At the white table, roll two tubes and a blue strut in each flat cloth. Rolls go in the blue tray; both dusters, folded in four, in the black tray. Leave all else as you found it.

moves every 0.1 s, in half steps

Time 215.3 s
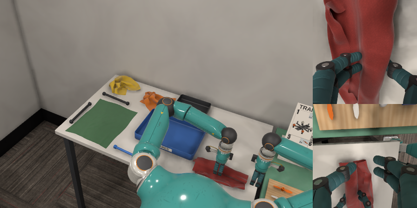C539 R622765447500600500456500410029t500476645i512523647m488523647e680713400 L590786473501600501546499589034t500539645i512487646m488488647e525719509

hold
hold
hold
hold
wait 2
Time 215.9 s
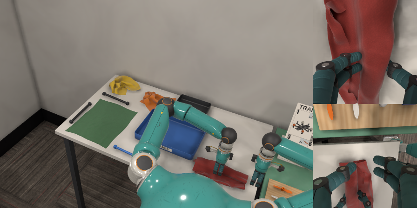C539 R622765447500600500456500410029t500476645i512523647m488523647e680713400 L590786473501600501546499589034t500539645i512487646m488488647e525719509

hold
hold
hold
L498508499
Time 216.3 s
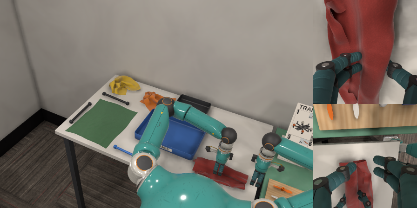C539 R622765447500600500456500410029t500476645i512523647m488523647e680713400 L590786473501600501546499589034t500539645i512487646m488488647e525719509

L498506499
hold
L498504499
hold
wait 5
